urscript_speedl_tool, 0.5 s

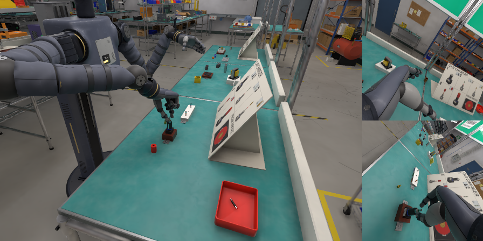R -35 389 678, 28 96 -7, 54 -9 84, 6, tips 15 31 125, 15 61 126, 7 43 67, -10 42 60, -22 40 54. L 77 238 1181, 21 40 -90, -98 2 -21, 96, tips 15 12 123, 21 -106 124, 4 -106 125, -13 -107 122, -28 -104 102. Base. Camera 1284, 1 51 86, 100 -3 0

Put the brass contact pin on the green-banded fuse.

speedl(in_tool([-0.005, 0.010, -0.045, 0.00, -0.01, -0.04]), a=5) # right
rq_move(237) # right
set_thumb([0.000, 0.000, 0.000]) # right
set_index([0.000, 0.000, 0.000]) # right
set_middle([0.000, -0.001, 0.006]) # right
set_ring([0.000, 0.000, 0.002]) # right
set_little([-0.001, 0.001, 0.006]) # right
speedl(in_tool([0.000, 0.000, 0.000, 0.00, 0.00, 0.00]), a=5) # left
rq_move(0) # left
set_thumb([0.000, 0.000, 0.000]) # left
set_index([0.000, 0.000, 0.000]) # left
set_middle([0.000, 0.000, 0.000]) # left
set_ring([0.000, 0.000, 0.000]) # left
set_little([0.000, 0.000, 0.000]) # left
set_base([0.000, 0.000, 0.000])
